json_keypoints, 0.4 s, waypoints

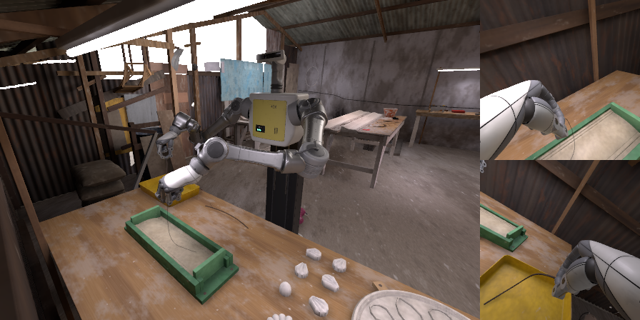R 571 -347 1010, 14 6 -99, 99 -10 14, 0, tips 19 46 124, 20 57 124, 7 48 68, -11 46 60. L 821 91 1024, 7 -36 -93, -98 16 -14, 0, tips 19 -46 122, 20 -56 123, 7 -48 67, -11 -47 60. Base. Camera 1134 666 1382, -71 -62 -33, -65 76 0
{"right": {"points": [554.4, -353.5, 1128.9, 561.6, -345.6, 1009.0, 581.3, -347.7, 1011.7], "thumb": [18.7, 45.7, 123.5], "index": [19.6, 56.9, 124.3], "middle": [7.4, 48.4, 68.0], "ring": [-10.7, 46.1, 60.4]}, "left": {"points": [812.7, 134.8, 1135.9, 811.6, 92.7, 1023.1, 831.1, 89.5, 1025.8], "thumb": [19.0, -46.1, 121.8], "index": [19.8, -55.8, 123.3], "middle": [7.4, -48.3, 67.3], "ring": [-10.9, -47.0, 60.1]}, "base": [0.0, 0.0, 0.000]}

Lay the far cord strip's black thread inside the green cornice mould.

{"right": {"points": [540.7, -395.1, 1010.0, 555.3, -426.5, 894.7, 574.6, -428.9, 899.5], "thumb": [22.7, 75.4, 104.5], "index": [25.6, 29.8, 103.2], "middle": [7.3, 48.1, 68.0], "ring": [-10.6, 45.7, 60.5]}, "left": {"points": [836.1, 42.8, 1018.4, 813.2, -18.0, 917.0, 832.6, -22.8, 917.5], "thumb": [22.8, -73.3, 106.2], "index": [25.6, -30.8, 104.4], "middle": [7.4, -48.2, 67.7], "ring": [-10.9, -46.3, 60.2]}, "base": [0.1, -0.1, 0.000]}
